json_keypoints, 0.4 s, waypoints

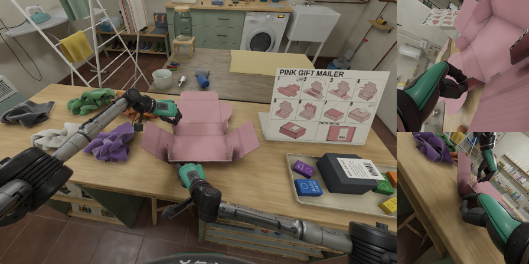R 379 48 -3, 28 12 -95, 88 36 30, 0, tips 32 78 95, 29 110 122, 5 40 64, -10 38 59, -22 37 54. L 626 110 62, 36 -10 -93, -10 98 -14, 0, tips 15 -41 124, 25 -52 125, 7 -54 125, -10 -43 56, -22 -42 51. Base. Head 0 46. Camera 93 0 572, 68 0 -73, 0 -100 0
{"right": {"points": [345.9, 33.0, 111.7, 370.3, 44.3, -5.7, 387.9, 51.6, 0.4], "thumb": [32.5, 77.9, 94.6], "index": [28.6, 109.6, 121.6], "middle": [5.4, 40.3, 63.8], "ring": [-10.1, 37.8, 58.5], "little": [-22.0, 37.4, 54.3]}, "left": {"points": [582.7, 122.2, 173.2, 624.5, 119.9, 60.4, 626.5, 100.2, 63.3], "thumb": [15.5, -41.2, 123.7], "index": [24.9, -51.6, 124.9], "middle": [7.0, -54.0, 125.0], "ring": [-9.8, -43.4, 55.6], "little": [-22.0, -42.0, 50.5]}, "base": [0.0, 0.0, 0.000], "head": [0.001, 0.798]}

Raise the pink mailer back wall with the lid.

{"right": {"points": [346.1, 33.2, 112.1, 369.8, 43.9, -5.5, 387.4, 51.3, 0.4], "thumb": [32.4, 79.1, 95.2], "index": [28.6, 109.7, 121.6], "middle": [5.3, 40.2, 64.7], "ring": [-10.3, 37.2, 59.4], "little": [-21.5, 37.6, 54.5]}, "left": {"points": [578.0, 121.6, 174.7, 619.9, 119.4, 61.9, 621.8, 99.7, 64.8], "thumb": [22.2, -77.3, 102.7], "index": [18.8, -34.5, 116.4], "middle": [4.3, -35.8, 113.7], "ring": [-9.9, -43.7, 55.5], "little": [-21.7, -42.1, 50.4]}, "base": [-0.1, -0.1, 0.000], "head": [0.003, 0.797]}
